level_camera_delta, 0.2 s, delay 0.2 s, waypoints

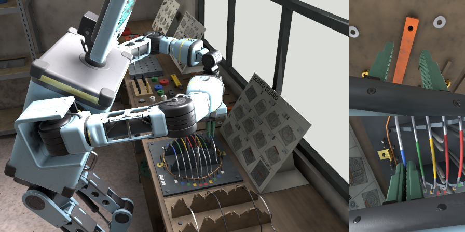R 108 751 1094, 0 100 0, -97 0 -24, 3. L 142 796 1442, 0 100 0, -23 0 97, 40. Base. Camera 868, -2 52 85, 100 4 0

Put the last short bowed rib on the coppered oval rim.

R498522508500500500497 L501500500500501500500 B500500500
